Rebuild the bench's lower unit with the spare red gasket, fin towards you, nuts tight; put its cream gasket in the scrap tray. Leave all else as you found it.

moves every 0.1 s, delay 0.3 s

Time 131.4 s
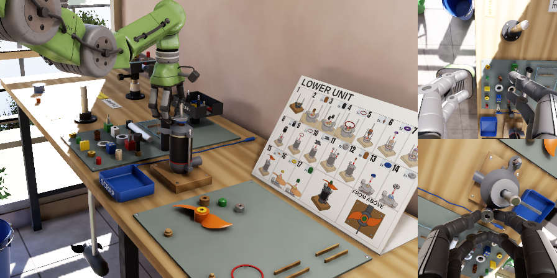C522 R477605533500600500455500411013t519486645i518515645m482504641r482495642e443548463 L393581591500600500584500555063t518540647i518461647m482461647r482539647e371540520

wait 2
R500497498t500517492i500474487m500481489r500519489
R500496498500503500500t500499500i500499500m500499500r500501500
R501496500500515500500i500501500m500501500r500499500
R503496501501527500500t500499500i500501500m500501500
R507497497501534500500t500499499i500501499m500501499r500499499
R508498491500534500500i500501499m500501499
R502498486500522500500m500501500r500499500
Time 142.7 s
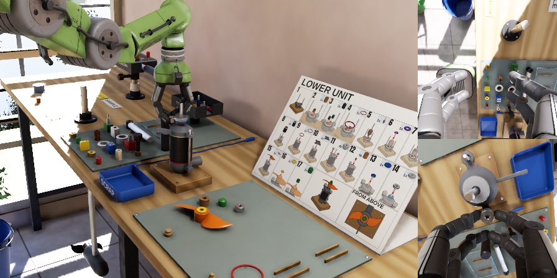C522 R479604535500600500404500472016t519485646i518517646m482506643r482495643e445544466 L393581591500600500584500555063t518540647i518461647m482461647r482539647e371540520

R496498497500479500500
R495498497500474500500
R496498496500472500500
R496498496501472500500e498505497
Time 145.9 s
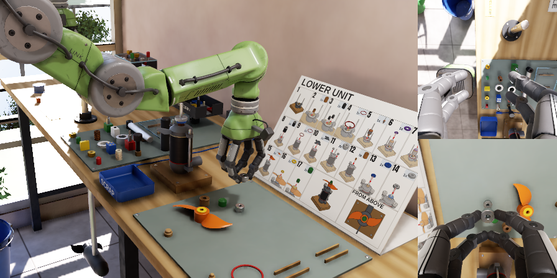C522 R527624477499600500418499443016t518486646i518517646m482506643r482495643e462556436 L393581591500600500584500555063t518540647i518461647m482461647r482539647e371540520

R505519493
R500508499
hold
R498499500t500509497i499486495m500496498r500504498
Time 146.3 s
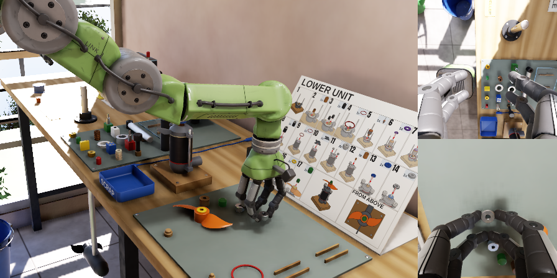C522 R534637469499600500416499445016t518486646i518517646m482506643r482495643e468553435 L393581591500600500584500555063t518540647i518461647m482461647r482539647e371540520

Rt500505498i499491497m500500501r500499500
Ri499491497
Ri499491497
Ri499491497m500499499r500501500 L506500494
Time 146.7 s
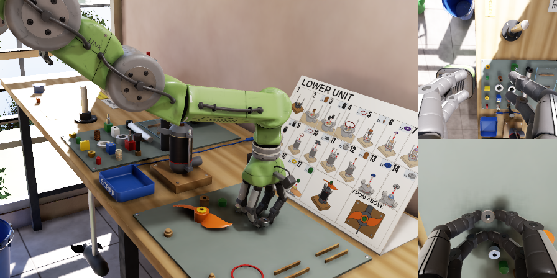C522 R534639469500600500417500445016t518485646i518517646m482507643r482494643e468553435 L393581591500600500584500555063t518540647i518461647m482461647r482539647e371540520

L518503485
L531505475
L541507467
R500499498501501500500 L547507463
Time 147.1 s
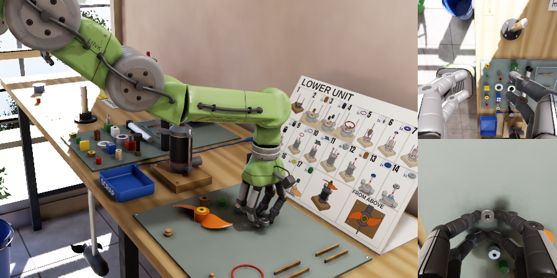C522 R534639470500600500417500445017t518485646i518517646m482507644r482493644e468553435 L398582587500600500584500555063t518540647i518461647m482461647r482539647e371541518

L548508462
R499499499500500500500 L548508462
L548508462499500499500
L548508463
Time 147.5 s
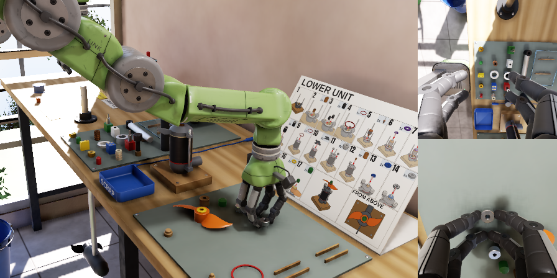C522 R534639469500600501416500446017t518485646i518517646m482507644r482493644e468553435 L415585575499600501584500555063t518540647i518461647m482461647r482539647e375545512

L547508463
Ri499491497 L547508463
Ri499491497 L548507463
Ri499491497 L548507463
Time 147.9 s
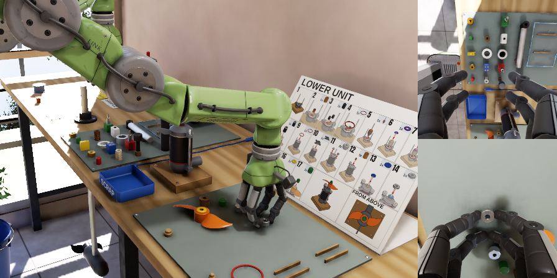C522 R534639469500600500416500445017t518485646i518517646m482507644r482493644e468553435 L438589558499600500584501555063t518540647i518461647m482461647r482539647e382548509

Ri499491497 L548507463
Ri498491497 L548508463
Ri498491497 L548507463
Ri498491497 L548507463
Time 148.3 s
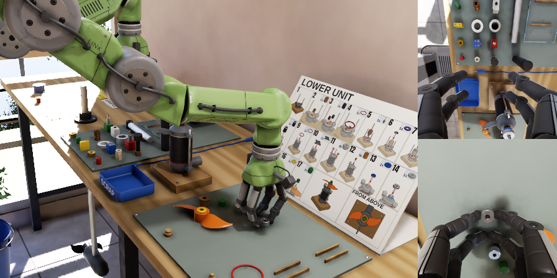C522 R534639469500600500416500445017t518485646i518517646m482507644r482493644e468553435 L456592545499600500584501555063t518540647i518461647m482461647r482539647e392550507

Ri498491497 L548507463
Ri498491497 L543513467
Ri498491497 L534523474
Ri498491497 L521527484
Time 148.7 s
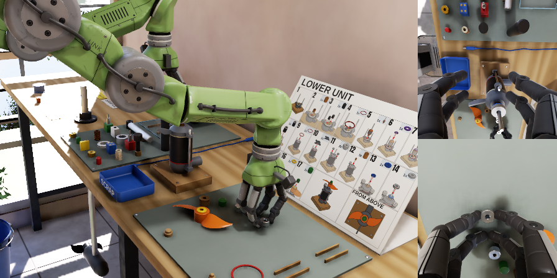C522 R534639469500600500416500445017t518485646i518517646m482507644r482493644e468553435 L476596530499600500584501555063t518540647i518461647m482461647r482539647e406550505

Ri498491497 L508523493
Rt501507498i498490497r500502499 L500515500
Rt501509497i498488496m500496499r500504498
Rt501506498i498491497m500499500r500501500
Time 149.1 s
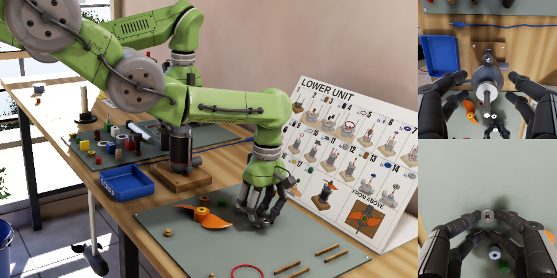C522 R534639469500600500416500445017t518485646i518517646m482507644r482493644e468553435 L487606522499600500584501555063t518540647i518461647m482461647r482539647e413551503

Ri498491497 L499499501
Rt500506498i498491497r500501500
Ri498491497 L499500500t500495500i500505500m500505500r500495500
Ri498491497 L498501500
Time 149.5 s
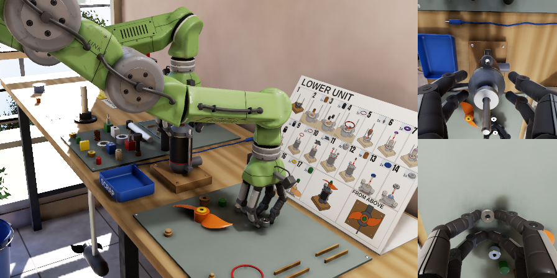C522 R534639469500600500416500445017t519485647i518517646m482507644r482493644e468553435 L487607522500600500584500555063t518540647i518461647m482461647r482539647e412552503

Ri498491497 Lt500495500i500505500m500505500r500495500
Ri498491497 L498500500t500495500i500505500m500505500r500495500
Ri498491497 Lt500495500i500505500m500505500r500495500
Ri498491497 Lt500495500i500506500m500506500r500494500
Ri498491497 Lt500495500i500506500m500500499r500494500
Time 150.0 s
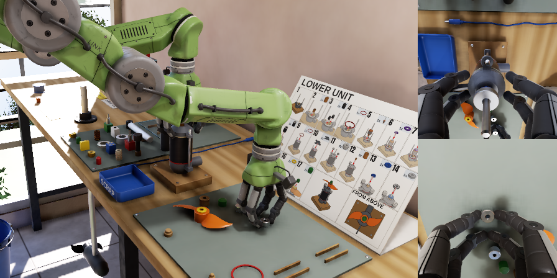C522 R534639469500600500416500445017t519485647i518517646m482507644r482493644e468553435 L487608522500600500584500555053t518535647i518465647m482465647r482535647e412552503

Ri498491497 Lt500498499i500504499m500504499r500496499
Ri498491497 Lt500495499i500509498m500510498r500491498
Ri498491497 Lt500492498i500514496m500516497r500487496
Ri498491497 Lt500491497i500514496r500486496
Ri498491497 Lt500491498
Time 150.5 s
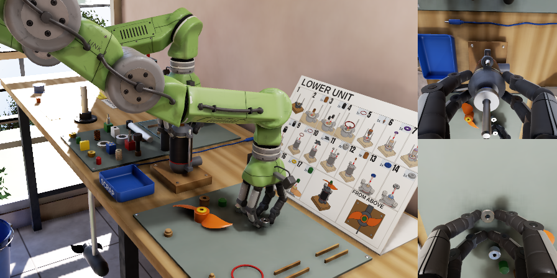C522 R534639469500600500416500445017t519485647i518517646m482507644r482493644e468553435 L487608522500600500584500555044t519530646i518470647m482469647r482531647e412552503

Ri498491497
Ri498491497 Lr500486497
Ri498491497 L499497500
Ri498491497 L499494500
Ri498491497 L498489500
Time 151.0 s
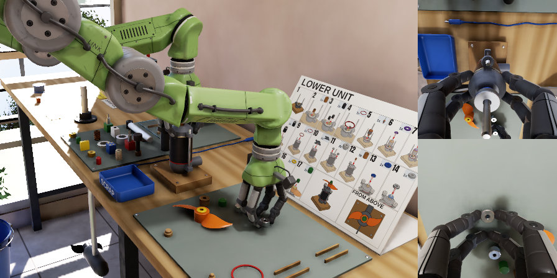C522 R534639469500600500416500445017t519485647i518517646m482507644r482493644e468553435 L487608522500600500584500555042t519529646i518471646m482470647r482530646e412552503

Ri498491497 L498485500
Ri498491497 L499482500
Ri498491497 L499481500
Ri498491497 L499480499
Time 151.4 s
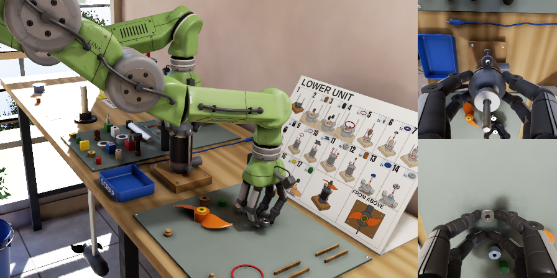C522 R534639469500600500416500445017t519485647i518517646m482507644r482493644e468553435 L486605522500600500584500555042t519529646i518471646m482470647r482530646e412551503

Ri499491497 L499480500
Ri499491497 L499480500
Ri499491497 L499480500
Ri499491497 L498480499
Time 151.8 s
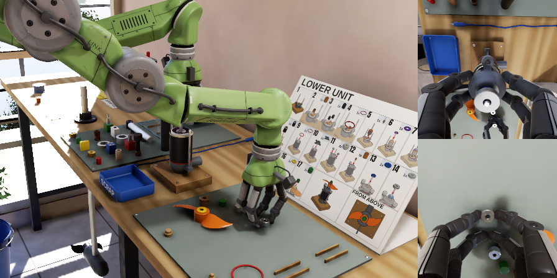C522 R534639469500600500416500445017t519485647i518517646m482507644r482493644e468553435 L486598522500600500584500555042t519529646i518471646m482470647r482530646e413548503

Ri499491497 L498480499
Ri499491497 L499485500
Ri499491497 L499492500
Ri499491497
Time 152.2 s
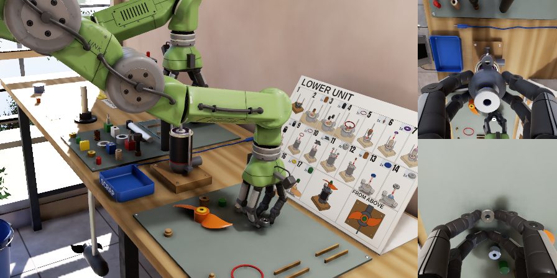C522 R534639469500600500416500445017t519485647i518517646m482507644r482493644e468553435 L486589522500600500584500555042t519529646i518471646m482470647r482530646e413544503

Ri499491497
Ri499491497
Ri499491497
hold
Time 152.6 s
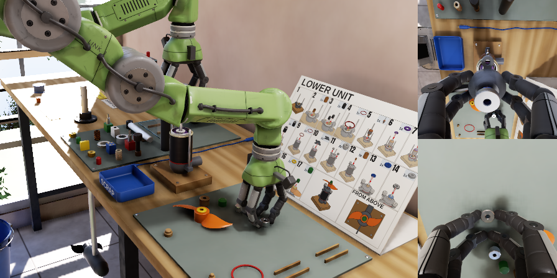C522 R534639469500600500416500445017t519485647i518517646m482507644r482493644e468553435 L487587522500600500584500555042t519529646i518471646m482470647r482530646e414543503

L498499501
hold
L498499501
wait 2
L493494507
L487489515
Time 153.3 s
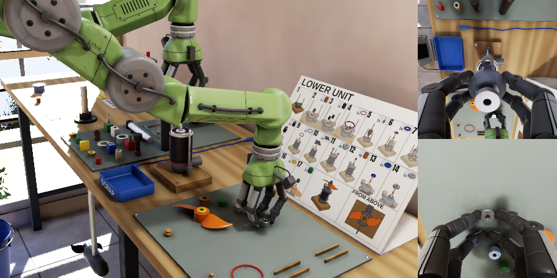C522 R534639469500600500416500445017t519485647i518517646m482507644r482493644e468553435 L486587522500600500584500555042t519529646i518471646m482470647r482530646e414543504

Rt500507498i499490497m500498499r500502499 L480487523
Rt500506498i499491497m500499499r500501499 L476488529
Ri499491497 L473491533501499500500
Ri499490497 L472494534
